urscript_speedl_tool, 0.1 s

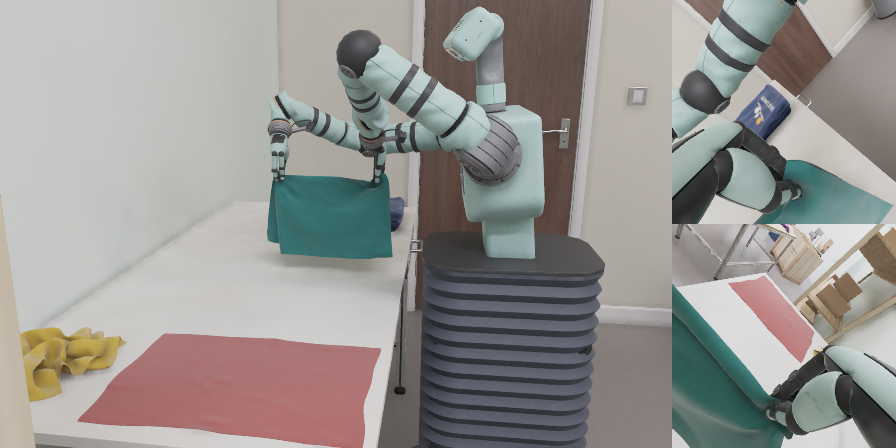R -147 297 1630, 0 100 0, -15 0 -99, 0, tips 13 34 104, 18 41 105, 4 41 105. L 110 297 1589, 0 100 1, -16 1 -99, 0, tips 11 -33 104, 18 -40 105, 4 -42 105. Base. Camera 1359, 0 25 97, 100 0 0

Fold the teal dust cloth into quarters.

speedl(in_tool([0.000, 0.000, 0.000, 0.00, 0.00, 0.00]), a=5) # right
rq_move(255) # right
set_thumb([0.000, 0.000, 0.000]) # right
set_index([0.000, 0.000, 0.000]) # right
set_middle([0.000, 0.000, 0.000]) # right
speedl(in_tool([0.000, 0.001, -0.004, 0.00, 0.00, 0.00]), a=5) # left
rq_move(255) # left
set_thumb([0.000, 0.000, 0.000]) # left
set_index([0.000, 0.000, 0.000]) # left
set_middle([0.000, 0.000, 0.000]) # left
set_base([0.000, 0.000, 0.00])
